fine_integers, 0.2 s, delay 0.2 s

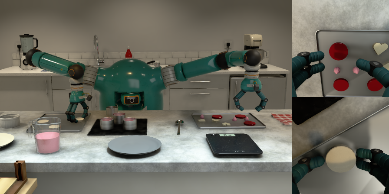R 436 -225 8, 1 0 -100, 91 -42 1, 54, tips 0 -36 133, 12 35 134, -12 35 134. L 517 566 73, 1 0 -100, -2 -100 0, 54, tips 0 36 133, 12 -35 134, -12 -35 134. Base. Camera 2003 127 448, -98 -2 -21, -2 100 -1
43631,-22514,773,26424,16889,158,5362,0,-3586,13273,1151,3472,13434,-1152,3499,13426,51693,56592,7303,-31382,371,-115,5398,0,3598,13335,1152,-3510,13449,-1151,-3510,13449,0,0,0

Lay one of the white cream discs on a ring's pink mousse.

43625,-22512,473,26459,16916,117,4292,0,-3025,12952,1152,2978,13032,-1151,3006,13023,51733,56572,7287,-31380,372,-106,5390,0,3553,13351,1152,-3520,13439,-1151,-3520,13439,-21,-1,0
